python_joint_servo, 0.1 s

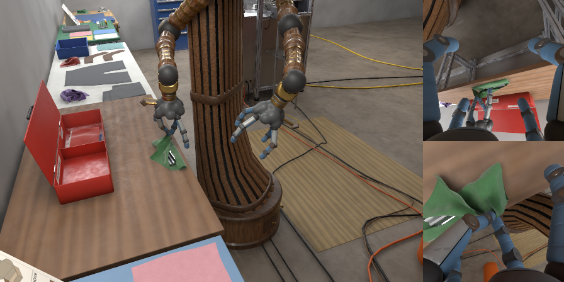R joints 11 -54 52 121 37 -94 -123, -96 -519 934, -16 13 -98, 36 93 6, 0, tips 0 -8 181, 116 0 177, 1 6 181, -115 0 177. L joints -53 51 -38 35 60 -81 -139, 272 -496 973, -49 -15 -86, 79 -50 -36, 160, tips 0 89 179, 90 0 179, 0 -90 179, -90 0 179. Torso joints 601. Base. Camera 654 -1505 1599, -42 75 -51, 88 47 -3
right.servo_j([0.186, -0.946, 0.911, 2.109, 0.645, -1.642, -2.148])
right.gripper.move(0.000)
right.move_thumb(0.000, -0.008, 0.181)
right.move_index(0.116, 0.000, 0.177)
right.move_middle(0.001, 0.006, 0.181)
right.move_ring(-0.115, 0.000, 0.177)
left.servo_j([-0.928, 0.889, -0.662, 0.608, 1.051, -1.411, -2.427])
left.gripper.move(0.160)
left.move_thumb(0.000, 0.089, 0.179)
left.move_index(0.090, 0.000, 0.179)
left.move_middle(0.000, -0.090, 0.179)
left.move_ring(-0.090, 0.000, 0.179)
torso.move(0.601)
base.move(0.000, 0.000, 0.000)

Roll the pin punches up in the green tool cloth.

right.servo_j([0.224, -0.947, 0.848, 2.154, 0.551, -1.628, -2.072])
right.move_thumb(0.000, 0.017, 0.164)
right.move_middle(0.000, -0.027, 0.158)
right.move_ring(-0.116, 0.000, 0.177)
left.servo_j([-0.930, 0.890, -0.662, 0.605, 1.052, -1.410, -2.428])
left.gripper.move(0.159)
left.move_thumb(0.000, 0.090, 0.179)
left.move_index(0.090, 0.000, 0.178)
left.move_middle(0.000, -0.089, 0.178)
left.move_ring(-0.090, 0.000, 0.178)
